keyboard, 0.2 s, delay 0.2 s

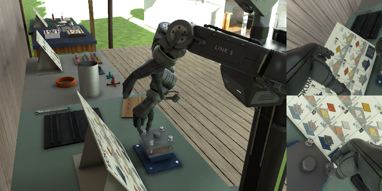R 3 516 810, 0 100 0, -84 0 -55, 9, tips 12 24 105, 13 54 106, 6 38 63, -8 34 56, -18 34 50. L 5 307 662, 0 100 0, 98 0 -20, 81, tips 13 10 103, 18 -89 104, 3 -90 105, -11 -90 102, -24 -88 86. Base. Camera 619, 0 42 91, 100 0 0

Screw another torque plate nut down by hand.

R> x9 thumb 1 4 0 index -1 -4 0
